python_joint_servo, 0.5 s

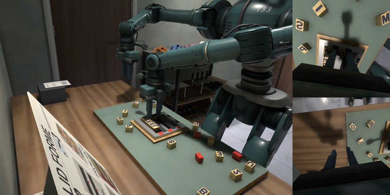R joints 97 59 -107 100 -89 79 -149, 462 -313 141, 0 -1 -100, -17 99 -1, 32. L joints 83 -3 -106 68 -91 73 -16, 466 -71 55, 1 0 -100, -100 -4 -1, 32. Torso joints 439. Base. Camera 868 521 423, -48 -79 -39, -86 51 4
right.servo_j([1.692, 1.033, -1.872, 1.747, -1.552, 1.372, -2.607])
right.gripper.move(0.032)
left.servo_j([1.450, -0.047, -1.852, 1.188, -1.590, 1.269, -0.273])
left.gripper.move(0.032)
torso.move(0.439)
base.move(0.000, 0.000, 0.000)

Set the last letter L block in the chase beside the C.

right.servo_j([1.692, 1.028, -1.871, 1.748, -1.552, 1.374, -2.610])
left.servo_j([1.530, -0.022, -1.840, 1.248, -1.531, 1.301, -0.249])
torso.move(0.438)
